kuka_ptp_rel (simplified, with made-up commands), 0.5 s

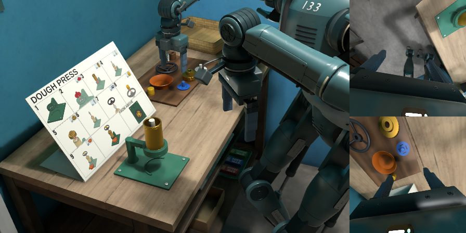R joints 80 80 -88 118 -96 83 3, 371 -362 128, 1 0 -100, -58 81 -1, 80. L joints 99 57 -80 120 -77 102 -116, 376 225 276, 0 0 -100, 0 -100 0, 110. Torso joints 389. Base. Camera 660 873 767, -18 -81 -56, -96 27 -8

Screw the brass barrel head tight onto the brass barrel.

R: PTP_REL {A1 -2.91, A2 17.58, A3 -7.33, A4 1.45, A5 -2.29, A6 -10.36, A7 -48.00}
L: PTP_REL {A1 0.11, A2 -0.10, A3 0.05, A4 -0.14, A5 0.11, A6 0.12, A7 -0.01}
SET_torso({t1 -1.1})
